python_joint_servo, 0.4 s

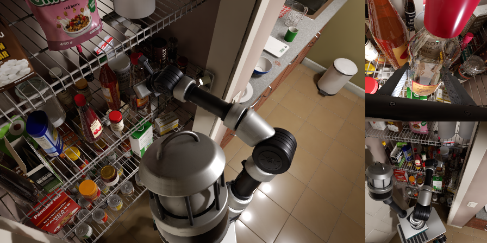R joints -116 -20 -62 102 -31 45 -161, 441 328 513, 52 47 -72, 67 -74 0, 76. Torso joints 292. Camera -187 204 1248, 54 -7 -84, 0 -100 8
arm.servo_j([-2.024, -0.350, -1.087, 1.781, -0.544, 0.792, -2.801])
arm.gripper.move(0.076)
torso.move(0.292)

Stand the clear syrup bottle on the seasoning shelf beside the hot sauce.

arm.servo_j([-2.050, -0.363, -1.102, 1.786, -0.559, 0.806, -2.788])
arm.gripper.move(0.092)
torso.move(0.291)
